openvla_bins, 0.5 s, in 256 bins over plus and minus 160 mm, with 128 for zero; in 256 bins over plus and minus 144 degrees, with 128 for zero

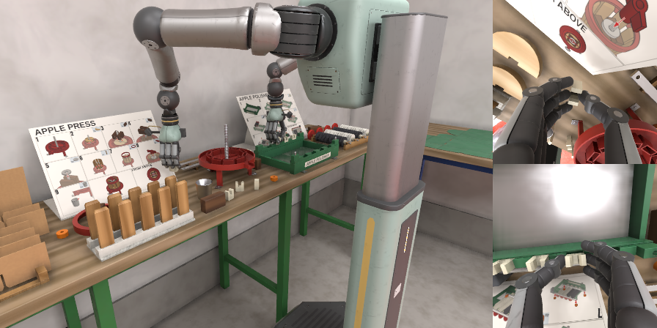R 147 -119 1539, 7 97 22, -73 20 -66, 26, tips 0 -22 145, 23 18 146, 0 22 147, -23 20 146. L -268 -4 1202, 1 94 33, 17 -33 93, 11, tips 0 14 145, 23 -11 147, 0 -14 147, -23 -10 146. Base. Camera 499, -1 -94 -34

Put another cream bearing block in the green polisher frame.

127 129 129 125 129 126 22 128 128 128 128 128 128 128 128 128 128 128 128 128 128 128 128 128 128 0 128 128 128 128 128 128 128 128 128 128 128 128 128 128 128
